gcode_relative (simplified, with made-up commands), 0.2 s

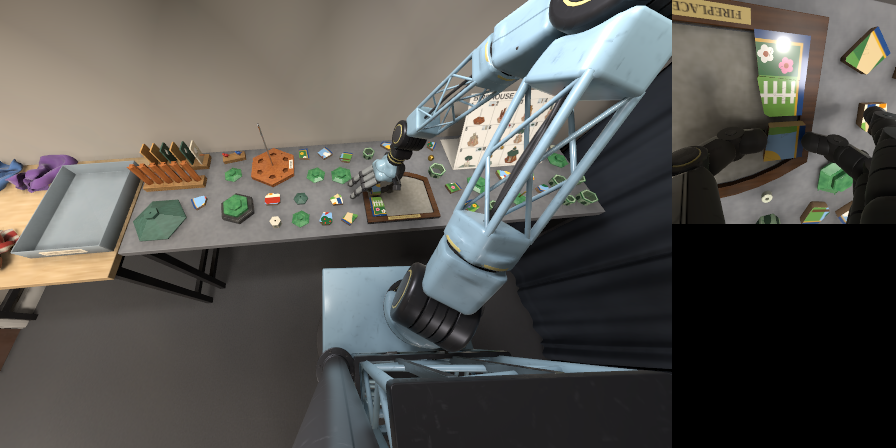R 538 22 44, -3 22 -97, -7 97 23, 37, tips 0 -31 158, 30 101 173, 0 30 160, -30 101 173. Base. Head -2 63. Camera 3 201 802, 45 -1 -89, -3 -100 0

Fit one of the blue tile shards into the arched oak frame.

G91 G1 X-1.0 Y1.9 Z-5.0 A0.5 B0.0 C0.0 S22.2
